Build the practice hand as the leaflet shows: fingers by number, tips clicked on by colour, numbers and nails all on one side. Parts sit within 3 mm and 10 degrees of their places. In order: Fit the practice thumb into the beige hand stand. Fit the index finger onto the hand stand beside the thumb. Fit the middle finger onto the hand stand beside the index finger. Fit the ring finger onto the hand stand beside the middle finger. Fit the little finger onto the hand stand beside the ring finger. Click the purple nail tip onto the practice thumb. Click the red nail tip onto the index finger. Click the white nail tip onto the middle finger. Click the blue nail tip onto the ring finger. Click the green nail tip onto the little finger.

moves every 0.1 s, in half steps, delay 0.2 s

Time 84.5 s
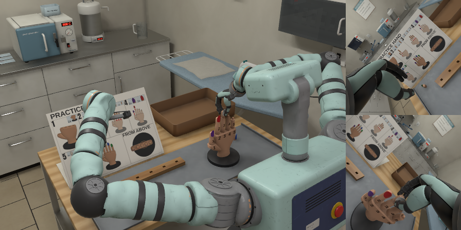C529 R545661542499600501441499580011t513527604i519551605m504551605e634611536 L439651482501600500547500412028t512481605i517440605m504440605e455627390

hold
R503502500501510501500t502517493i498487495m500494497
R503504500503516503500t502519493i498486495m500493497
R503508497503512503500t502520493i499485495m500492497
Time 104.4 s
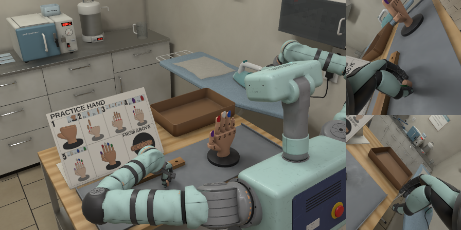C529 R593651580500600500438500579028t512519605i518560605m503559605e670622524 L489713502500600500467500406022t513477604i518442605m503443605e450657414

Lt500501500
hold
L500498497500506500500
L500496497500518500500
L500496500500536500500
L500498500500552500500
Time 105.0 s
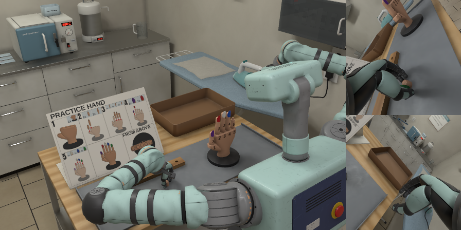C529 R594651580500600500438500579028t512519605i518560605m503559605e670622524 L489713502500600500465500406027t512480604i518440605m503441605e450657414

L501498499500556500500
L501498499500554500500
L500496500500546500500
L501498499500534500500
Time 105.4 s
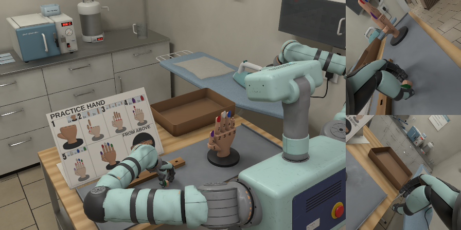C529 R593651580500600500438500579028t512519605i518560605m503559605e670622524 L489713502500600500436500423027t512480604i518440605m503441605e451658416

L501498499500522500500
hold
L500496497
hold
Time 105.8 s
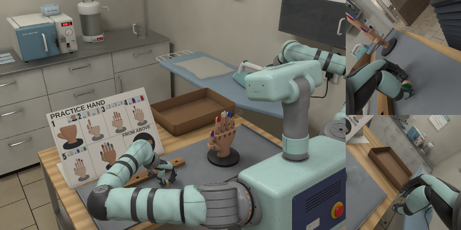C529 R593651580500600500438500579028t512519605i518560605m503559605e670622524 L489713502500600500418500443027t512480604i518440605m503441605e452661420

hold
Lt500495500i499505500m500505500
L500496497
Lt500495500i500505500m500505500
L500498497t500496500i500506500m500505500
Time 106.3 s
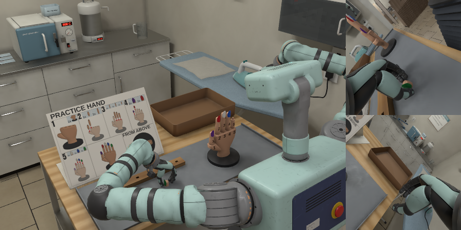C529 R594651580500600500438500579028t512519605i518560605m503559605e671622524 L489713502500600500417500444024t513479604i518442605m503443605e452661421

Lt500496500i500505500m500505500
Lt500499500i500501500m500501500
Lt501495498i500503498m500501499
L500496500t501489497i500506498m500502499
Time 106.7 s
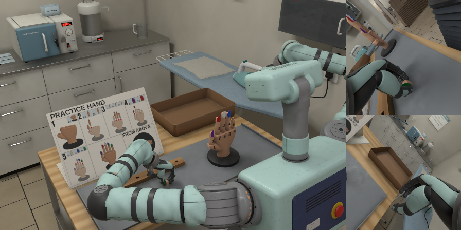C529 R594651580500600500438500579028t512519605i518560605m503559605e670622524 L489713502500600500417500444014t513475605i518448606m503448605e452661420

L497484506500498500500t501487495i500508497m500504498
L497468514500494500500t501488496
L502452531500484500500t500493498i499506498
L508442547501476501500
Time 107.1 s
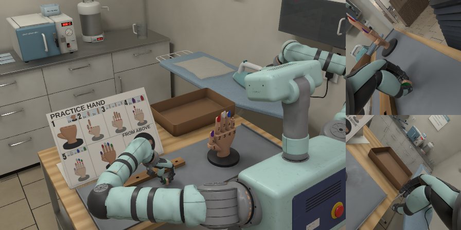C529 R593651580500600500438500579028t512519605i518560605m503559605e670622524 L489711503500600500418500443011t513472604i518448605m503448605e452660421

L525430559501468501500m501503499
L541420565501460499500
L553418566501454499500t501491497
L560418562501450501500t501490497i500507498m500504499
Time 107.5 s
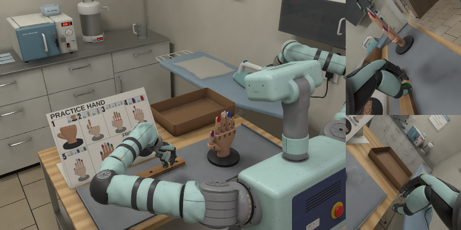C529 R593651580500600500438500579028t512519605i518560605m503559605e670622524 L492697514500600500431500427012t513473604i518448605m503448605e453654428

L566420559501448501500t501488497i500508498
L570422558503446500500
L573424555503446500500m500505498
L577426554503444500500t501489496e572422572
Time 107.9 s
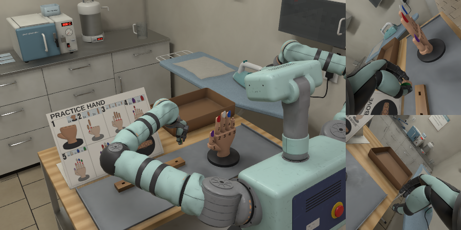C529 R594651580500600500438500579028t512519605i518560605m503559605e671622524 L505680529500600499463499407011t513472604i518449605m503448605e459641442

L582430553501444499500e591418574
L584434550503446500500e603428570
L590438547501448501500
L596446542501448501500
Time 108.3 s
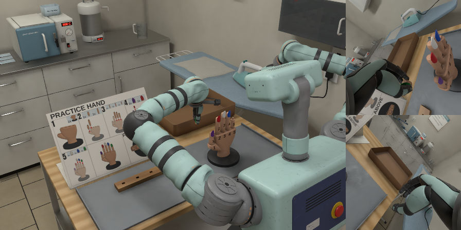C529 R594651580500600500438500579028t512519605i518560605m503559605e671622524 L523665541500600500505499400011t513472604i518449605m503448605e474624457

L601464535503452500500
L601480526503458500500
L585508509501466501500
L564530493501474501500
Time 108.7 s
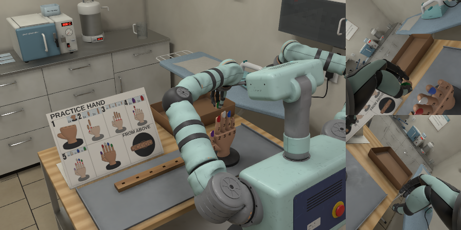C529 R594651580500600500438500579028t512519605i518560605m503559605e671621524 L544656551500600500541500409011t513472604i518449605m503448605e502612470

L537538484503482500500
L518534484501488499500e511528515
L506518489t501491497i499507497m501504498e501526513
Lt501493498i499505498e501514507
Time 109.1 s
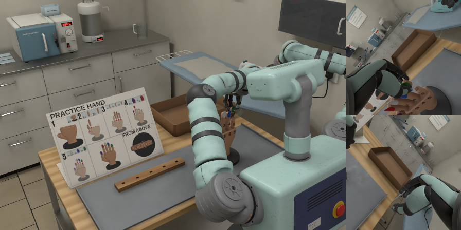C529 R594651580500600500438500579028t512519605i518560605m503559605e670621524 L556662550500600501557501418011t513472604i518449605m503448605e519612474

L500498497
L502498496m500503499
hold
hold
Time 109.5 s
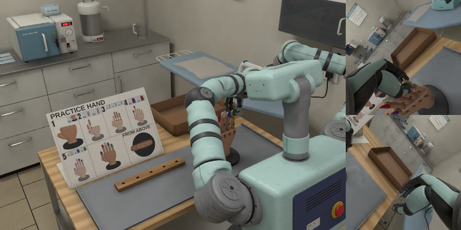C529 R594651580500600500438500579028t512519605i518560605m503559605e670621524 L557664550500600500558500418011t513473604i518449605m503449605e518615476

hold
L497496494
hold
hold
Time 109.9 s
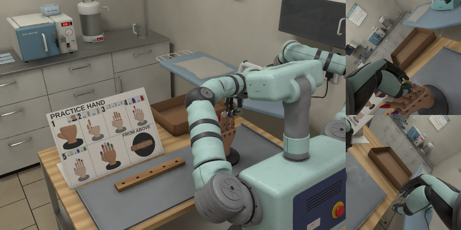C529 R594651580500600500438500579028t512519605i518560605m503559605e670621524 L557664550500600500558500418011t513473604i518449605m503449605e518615476

L500496497
hold
L500500497500502503500
L500508497498508504500
L501510499497508503500
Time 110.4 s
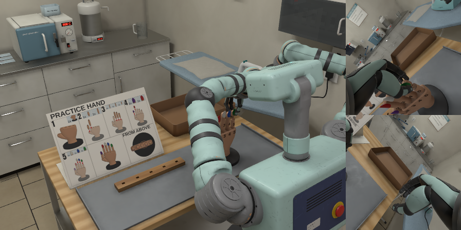C529 R594651580500600500438500579028t512519605i518560605m503559605e670621524 L557664550500600500558500418011t513473604i518449605m503449605e518614475

L499508499
L497508497
L499506496
hold
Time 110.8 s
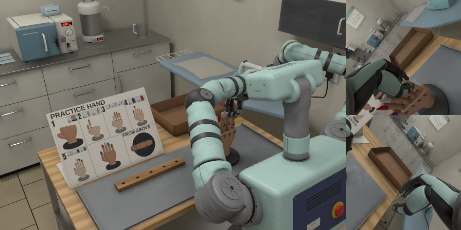C529 R594651580500600500438500579028t512519605i518560605m503559605e670621524 L557667550498600499554500416011t513473604i518449605m503449605e518616476

L500502497t500491497i499506498
Lt500490497i499507498m501504498
Lt500488497
hold
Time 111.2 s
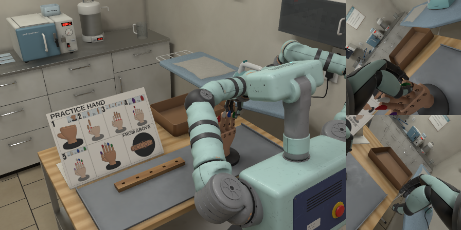C529 R594651580500600500438500579028t512519605i518560605m503559605e670621524 L557668550498600499554500416011t513473604i518449605m503449605e518617476

Lt501483494i499511496m501506498
Lt501481493i499512496e497520508
Lm500507497e490530510
L500502497501498501500
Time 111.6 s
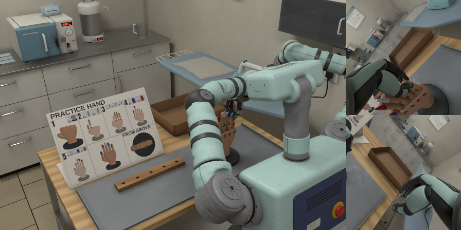C529 R594651580500600500438500579028t512519605i518560605m503559605e670621524 L557667550498600499554500416011t513472604i517449605m504448605e518617476

L500502497498496504500
L500506497497496503500
L500510497
L499514496
